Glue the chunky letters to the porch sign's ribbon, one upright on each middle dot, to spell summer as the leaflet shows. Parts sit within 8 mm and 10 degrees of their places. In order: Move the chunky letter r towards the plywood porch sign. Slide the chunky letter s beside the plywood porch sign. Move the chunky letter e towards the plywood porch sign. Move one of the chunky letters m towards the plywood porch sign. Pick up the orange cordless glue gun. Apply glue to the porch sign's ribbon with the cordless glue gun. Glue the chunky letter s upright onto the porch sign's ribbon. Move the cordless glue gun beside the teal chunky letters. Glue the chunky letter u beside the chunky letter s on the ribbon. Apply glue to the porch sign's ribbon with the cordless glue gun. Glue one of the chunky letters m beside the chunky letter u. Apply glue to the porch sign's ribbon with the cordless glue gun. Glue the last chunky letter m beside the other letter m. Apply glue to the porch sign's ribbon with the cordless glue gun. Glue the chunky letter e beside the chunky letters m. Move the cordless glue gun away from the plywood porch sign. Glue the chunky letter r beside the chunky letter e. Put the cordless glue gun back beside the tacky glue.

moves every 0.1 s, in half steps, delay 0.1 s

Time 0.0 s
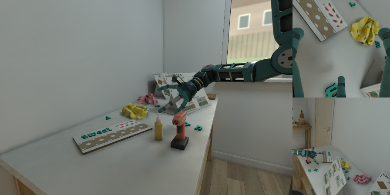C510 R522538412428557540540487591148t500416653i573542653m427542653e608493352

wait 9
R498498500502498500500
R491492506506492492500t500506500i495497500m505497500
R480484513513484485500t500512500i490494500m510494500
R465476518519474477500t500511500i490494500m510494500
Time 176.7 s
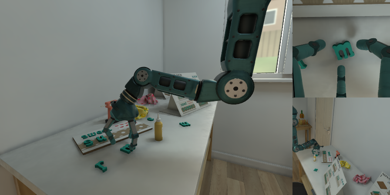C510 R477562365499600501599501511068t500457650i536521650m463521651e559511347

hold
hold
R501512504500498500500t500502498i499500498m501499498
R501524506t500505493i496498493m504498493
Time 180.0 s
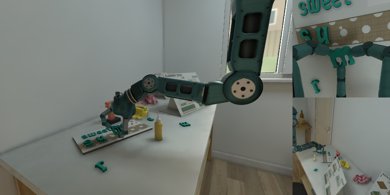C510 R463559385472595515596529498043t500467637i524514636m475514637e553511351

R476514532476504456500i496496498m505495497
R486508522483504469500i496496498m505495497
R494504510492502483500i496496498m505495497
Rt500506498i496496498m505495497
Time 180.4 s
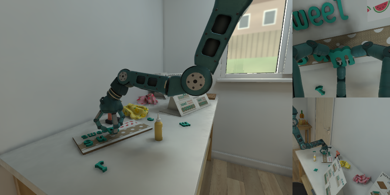C510 R459562390497600501600503493043t500467637i524514636m475514637e538506359

Ri496496498m505495497
Ri496496498m505495497
R500502500i496496498m505495497
R500512500i496496498m505495497
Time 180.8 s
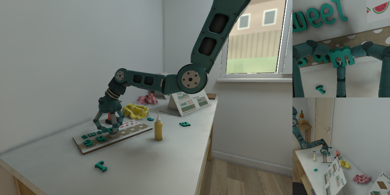C510 R459562391500600500600500492044t500467637i524514636m475514637e536505360

R500522500i496496498m505495497
R500524500i496496498m505495497
R500520500i496496498m505495497
R500516500i496496498m505495497
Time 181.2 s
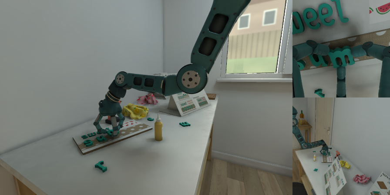C510 R459566391500600500600500493044t500467637i524514636m475514637e536505360

R500512500i496496497m505495496
Ri496496497m505495496
Ri496496498m505495497
Ri496496498m505495497
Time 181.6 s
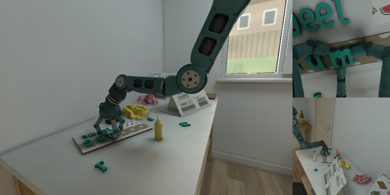C510 R459568391500600500600500493044t500467637i524514636m475514636e536505360

Ri496496498m505494497
Rt500505499i497497499m504496498
Rt500502500i499499500m501499500
R500498500t500500501i501500500m499500500
R500492500t500499502i501501500m499501500
R500486500t500499502i502501500m498501500
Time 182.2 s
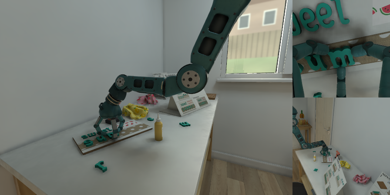C510 R459568391500600500600500493045t500466638i525515636m475515636e536505360

R500480500t500498503i502501500m498501501
R500476500t500495506i506503507m494504508
R500470500t500491512i507504513m493504513
R500468500t500490510i511507514m489506513
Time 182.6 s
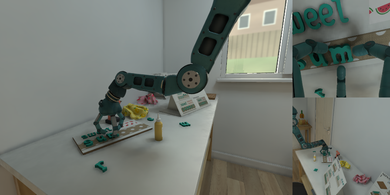C510 R459563391500600500600500493056t500461644i530517641m469518641e536505360

R501466506506492509500t500495506m492505508
R503466514515484519500i505503504
R506470519521476528500
R507478523528472533500
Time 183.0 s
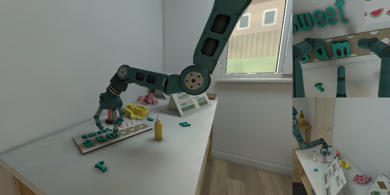C510 R459556393490599507600510500075t500455653i540523652m460523652e542508358

R506482525535470535500t500499500
R506484525539470534500
R504486526540472530500
R504488526541474526500
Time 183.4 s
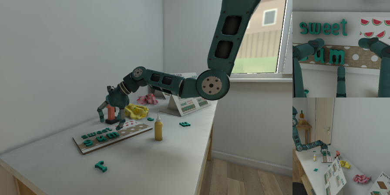C510 R460552398463589526592530527076t500454653i540523652m460523652e554511353

R502490528542474521500
R503492530541474517500
R500494535542474513500
R500496537545474510500
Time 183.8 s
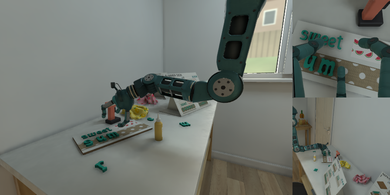C510 R460550404447575539581532549076t500454653i540523652m460523652e558511351

R499498539547474508500
R499498539549476507500
R499498539549478507500
R501500539551480507500
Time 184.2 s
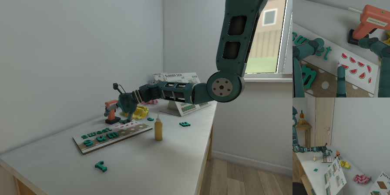C510 R459548413433553552567514573076t500454653i540523652m460523652e557511352

R501500539553482507500
R501498539553484507500
R503498538555488506500
R503498538555490506500
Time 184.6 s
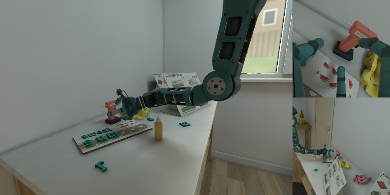C510 R459548420425532557558491581076t500454653i540523652m460523652e556511355

R502496536552494505500
R503496532548496503500
R501496524537498502500
R502496516527498502500
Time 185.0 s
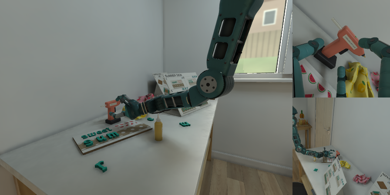C510 R460546429421505561555461574076t500454653i540523652m460523652e552509360

R500498510515500501500
R501500504
hold
R500500498500500500500
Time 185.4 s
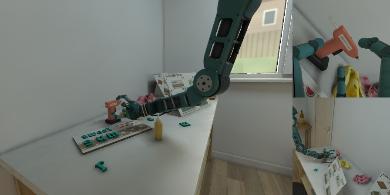C510 R460546431421499561555455570076t500454653i540523652m460523652e552509362

hold
R500500500
R498500502t500503498i498499499m502499500
R486500511t500503500i497498500m503498500
R472498521500502500500t500506499i492495499m508495499
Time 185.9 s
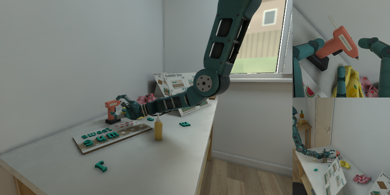C510 R459546431421499561555455570074t500455652i539523652m460523652e552509362

R460498530t500501500i498499500m502499500
R456502531500502500500i501500499m500500499
R460500530
R467500526
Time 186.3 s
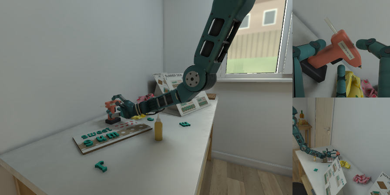C510 R450546437422498562556455569068t500457652i537521651m463521651e542505371

R478500519
R488500511
R495500503
hold
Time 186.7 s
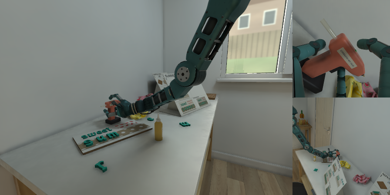C510 R447546440421498562556455569069t500457652i537522651m463521651e538502375

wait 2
Rt500504493i496498493m504498493
hold
Rt500504493i496498493m504498493
Rt500505493i496498493m499501501
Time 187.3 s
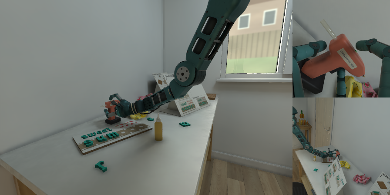C510 R447546440421498562556455570061t500461645i533519645m466519645e538502376

Rt500504495i496498493
Ri496498494
Rt500501498i500500501
Rt500502498
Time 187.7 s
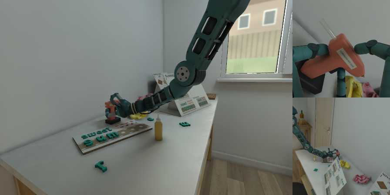C510 R447545440421498562556455570057t500466640i530517638m465520647e538502376

Rt500502497
Rt500502498i500500501
hold
hold
Rt500501500
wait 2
Rt500499503i496498499m504498499
Rt500501502i492495497m509495497
Rt500505501i488493495m514492496
Rt500506499m512493496
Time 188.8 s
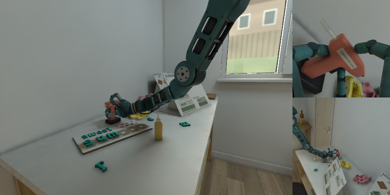C510 R447545440421498562556455569053t500468639i530517641m467519646e538502375

hold
Ri490494495
Rm508495497
hold
R500496500i490494496
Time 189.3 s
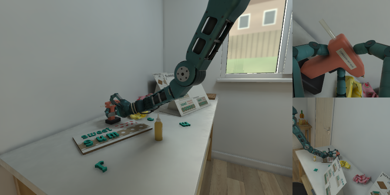C510 R447545440421498562556455569049t500469639i529517640m471517645e538502376

R500486500
R500474498498500500500
R499464496496500501500
R496460491487498499500t500507497i494495497m507496498
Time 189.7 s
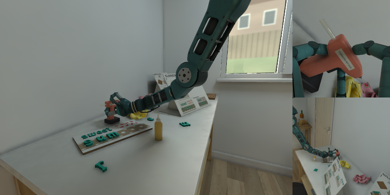C510 R447543440421499562556455570048t500468640i527515640m471517645e540503373

R495460485479494499500
R495466479470494496500i494495497
R494472475461494492500i494495497m507495497
R494482466454494488500i494494497m507495497
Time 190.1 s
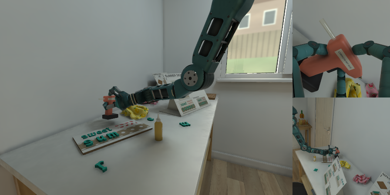C510 R446535436420512558552467579048t500468640i527515640m471517646e544506369

R496492462449496485500i494494497m507495497
R496502456447498483500t500507496i494494497m506495497
R497506451445498482500i495494497m506494497
R502510444440498481500i495494497m506494497
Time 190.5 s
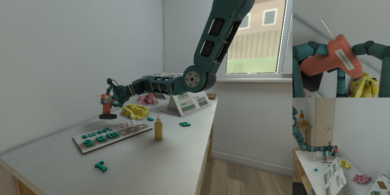C510 R445535428421540546548492588048t500468640i527515640m471517646e543506368

R508516435436500482500i495494498m506494498
R514522425433502486500i495494498m506494497
R520528417433502493500i495493498m506494497
R526532416434502499500t500507497i495493498m506494497
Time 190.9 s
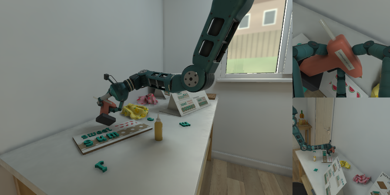C510 R446539415427563525548522585048t500468639i527516639m471517646e543506368

R529534422437500502500i495493498m506493497
R525530439445498502500i495493498m506493497
R521524456457498501500t500508497i495493498m505493497
R513516475471498500500i495493498m505493497
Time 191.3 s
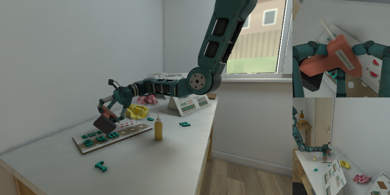C510 R452547397427568493548559565048t500468639i527516640m471517646e547508364

R506506488i495493498m505493498
R502500498i495493498m505494498
R502498500498500500500t500508496i495492498m505494497
Ri495492498m505493497
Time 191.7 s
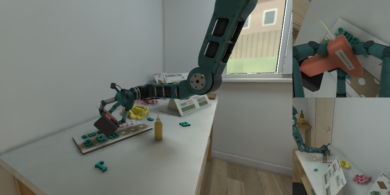C510 R453548394427567487548564560047t500469640i527516640m471517646e547508365

R500498500i496492498m504493497
R498500500i495492497m504494497
R498504500i496492497m504494497
R498504500i496492498m504494498
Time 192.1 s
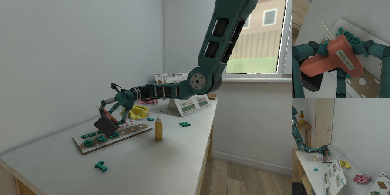C510 R453548394427567487548565560047t500469639i527516640m471517646e547508365

Ri496492498m504494498
R500500500i496492498m504494498
Ri496492498m504493498
Ri496492498m504493498
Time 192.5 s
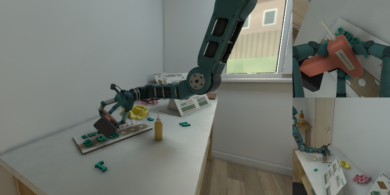C510 R453549394427567487548565560048t500469639i527516640m471517646e547507365

Rt500513493i489488494m513488493
Rt500520488i480483487m524482485
Rt500521487i479482486m523482485
Ri478482486m519484487
Ri478481486m517486489
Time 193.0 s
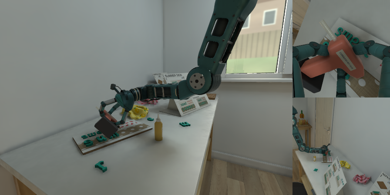C510 R453549394427567487548565560043t500470639i528516639m476514644e547507365

Ri478481486m517486489
Ri478481486m517486489
Ri478481486m517486489
Ri478481486m516486489
Rt500515491i484483490m510490494
R500496500t500512493i488485493m505492497
Rt500510494i491486495m502494498
R500496500t500509495i492488496m500495499
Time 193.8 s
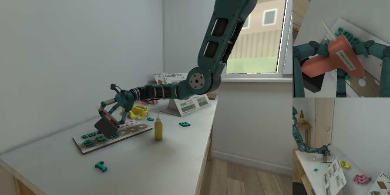C510 R453549394427567487548565560044t500470639i528516640m475515645e547507365

R500490500t500508496i494490497m500495499
R502482500t500507496i495491497m501494498
R499474504506500499500t500506496i495492498m502494498
R493468516520502499500i496493498m502494498
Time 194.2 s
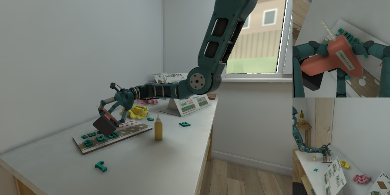C510 R453547395427567487548564560047t500469639i527516640m471517646e547508364

R487466532537502500500t500506497i497493498m502493498
R480474550551502499500i497494498m501493498
R478478566562502500500i497494499m501493499
R479478579568500503500i497494498m502493498
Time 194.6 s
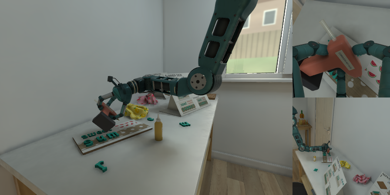C510 R449541403427568509549543576048t500469639i527516640m470517646e546507365

R485478579570498509500i498494499m502493498
R491480576567500514500i498495499m502493498
R497484568563500516500i498495499m502493498
R500486564561502517500i498495499m502493498
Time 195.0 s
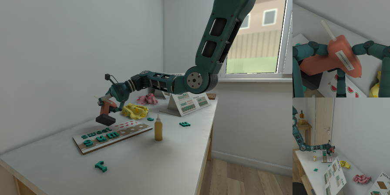C510 R446537420423550539547505588048t500469639i527516640m469518646e545507366

R503492559559502517500i498495499m503492498
R506500554559504515500i498495499m503492498
R507506548554506510500i498495499m503492498
R508512543549506507500i498495499m503492498
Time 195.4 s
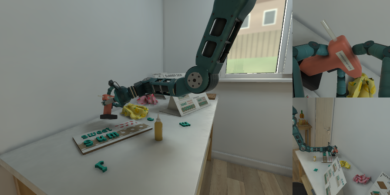C510 R447535433420520556550473582048t500469639i527516640m469518646e545507367

R506512536540506505500t500505498i498495499m503492498
R506510525531506501500i498495499m503492498
R503512514518504500500i498495499m503492498
R501520506508502500500i498495499m503492498
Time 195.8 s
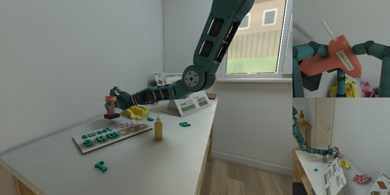C510 R448537440422502562555454570049t500469639i527516640m469518646e543505370

R500526502i498495499m503492498
R500528500i498495499m503492498
R500524500i498495499m503492498
R500518498i498495498m503492497
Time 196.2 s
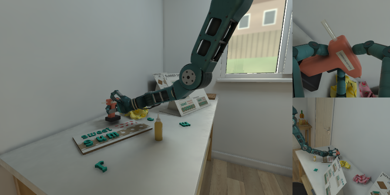C510 R448543441422501563555453569049t500469639i527516641m469518646e541504372

R500510498t500506497i498495498m503492498
Ri498495498m503492498
Ri497495498m502493498
Rt500505498i497495499m502493499
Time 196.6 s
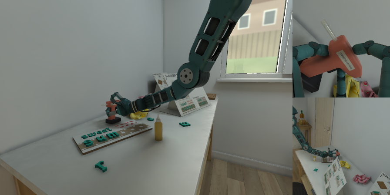C510 R448544440422501563555453569048t500469639i528516640m470517646e540503373

R500502500500500500500i497495498m502493498
Ri497495498m502493498
Ri497495498m502493498
R500500500i497495499m502493499
Ri497495499m502493499
Ri497494498m502493498
Ri497494498m502493498
Rt500503499i498497499m502495499
Rt500501500i500499500m500499500
Rt500499501i501500501m499500501
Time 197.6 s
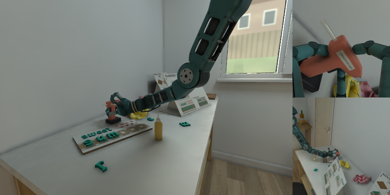C510 R448544440422501563555453569049t500469639i528516641m470518646e540504373

Rt500499503i501501503m499501503
Ri502501504m499501504
Rt500498504i502501505m498501505
Rt500493509i505503508m495503504
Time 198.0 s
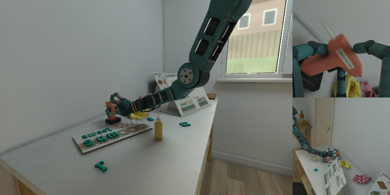C510 R448545440422501563555453569054t500467642i530517644m467519649e541504373

Rt500491509i506503506
Rt500492507i505503504
Rt500497502m499500499
Rt500499500
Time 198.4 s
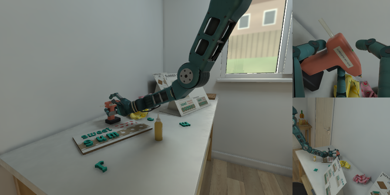C510 R448544440422501563555453569069t500457652i536521651m463521652e540504373

Rt500500499i501501500
R502500500
R505500497
R509502494
R516502488
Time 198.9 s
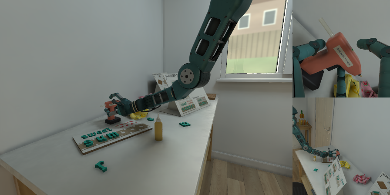C510 R449545440422501563555453569070t500457651i537522652m463521652e541504372

R521500483
R530498477
R535496472
R538492469
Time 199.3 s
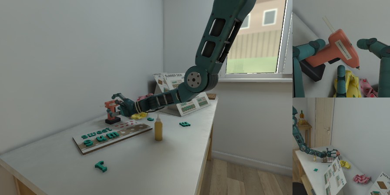C510 R454544436422501563555453569070t500457651i537522652m463521652e546506368

R533490474
R519494485
hold
R500500500
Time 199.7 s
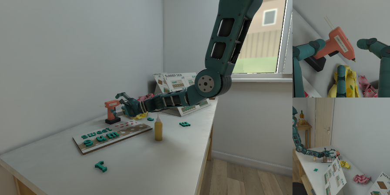C510 R459543432422501563555453569070t500457651i537522652m463521652e552509360

hold
hold
R514502499494500499500t500504495i497498494m503498494
R530506497485502495500t500505493i496498493m504498493
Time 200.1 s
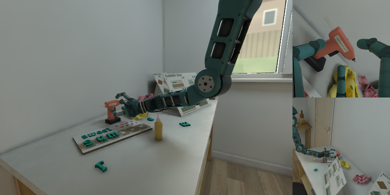C510 R459543432422501563555453569069t500457651i537521651m463521651e552509360

R549510497472504492500i496498493m503498493
R565512496463506490500t500504493i496498493m503498493
R578512493457510489500t500503499i498499500m502499500
R588512492452512486500t500504500i495497500m505497500
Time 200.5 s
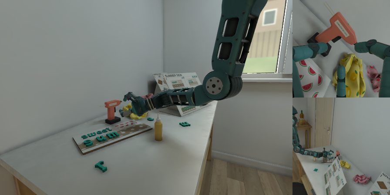C510 R473546431426523563555469577055t500464642i531518642m469518642e559511354

R594512491449516483500t500501499i499500498m501499498
R596510490449520481500t500501500i499499499m501499499
R600510490450524480500t500501500i497498497m503498497
R604510489450528480500t500500498i501501499m499501499
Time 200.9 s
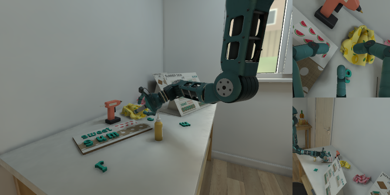C510 R491549428437551558562488578051t500465643i529517642m471517642e563511348

R610510487453530482500t500501498i499500499m501500499
R611510485453534484500t500499498i503502500m497501500
R611514485453536484500
R608520486452534480500
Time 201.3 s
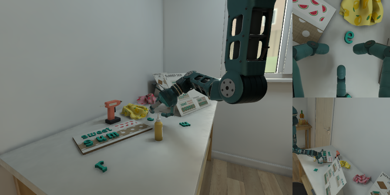C510 R518552425459579546579506561052t500466640i530517641m470517640e565511343

R600526490449534475500
R593528493446534471500
R585530495448532471500
R575528497452528470500
